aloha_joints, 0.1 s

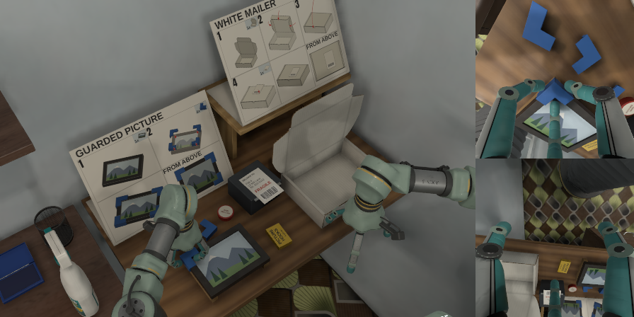R joints 99 27 -84 102 -122 121 125, 473 -95 1042, 0 0 -100, 0 100 0, 142, tips 0 -82 147, 71 41 147, -71 41 147. L joints 80 39 -75 71 -140 117 -2, 599 310 916, 0 0 -100, 99 13 0, 38, tips 0 27 147, 23 -13 147, -23 -13 147. Torso joints 357. Base. Camera -89 325 2056, 65 -15 -75, -23 -97 0
[1.391, 0.678, -1.304, 1.238, -2.449, 2.047, -0.029, 0.26, 0.000, 0.027, 0.147, 0.023, -0.013, 0.147, -0.023, -0.013, 0.147, 1.728, 0.470, -1.466, 1.786, -2.125, 2.118, 2.179, 1.00, 0.000, -0.082, 0.147, 0.071, 0.041, 0.147, -0.071, 0.041, 0.147, 0.357, 0.000, 0.000, 0.000]

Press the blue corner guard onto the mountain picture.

[1.416, 0.680, -1.312, 1.239, -2.444, 2.067, -0.040, 0.27, 0.000, 0.026, 0.147, 0.024, -0.013, 0.147, -0.023, -0.013, 0.147, 1.728, 0.470, -1.466, 1.787, -2.125, 2.118, 2.180, 1.00, 0.000, -0.082, 0.147, 0.071, 0.041, 0.147, -0.071, 0.041, 0.147, 0.357, 0.000, 0.000, 0.000]
